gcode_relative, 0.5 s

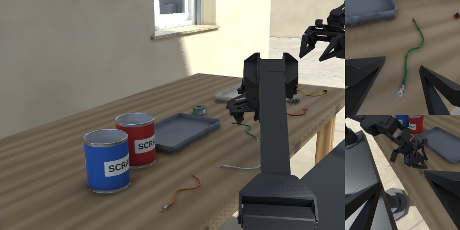R 289 -246 1060, 24 75 -62, 96 -29 1, 66. L 427 -128 874, 42 -44 -79, -58 -80 14, 53. Camera -138 931 1255, 60 -75 -29, -78 -62 -2

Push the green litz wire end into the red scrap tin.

T2 G91 G1 X0.1 Y-3.1 Z-6.1 A0.2 B0.0 C0.0 S31.9
